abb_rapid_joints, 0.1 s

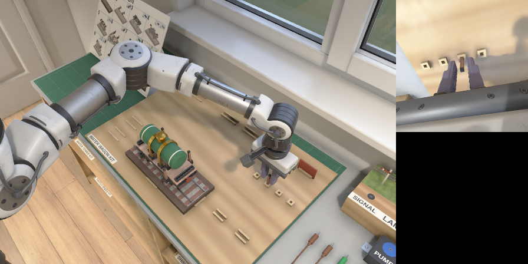R joints -12 91 104 87 -92 -76 -66, 721 -291 55, 0 0 -100, 17 99 0, 20. Torso joints 644. Base. Camera 236 -476 817, 49 44 -75, 62 -78 -5
MoveAbsJ [-11.6,91.1,103.9,87.3,-91.8,-76.3,-65.9], vmax, fine, tool0;
g_MoveTo 20.0;
Set_torso [644.5];
Set_base [0.0,0.0,0.0];

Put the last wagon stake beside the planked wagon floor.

MoveAbsJ [-11.8,91.1,103.9,87.7,-91.4,-75.9,-66.6], vmax, fine, tool0;
g_MoveTo 0.0;
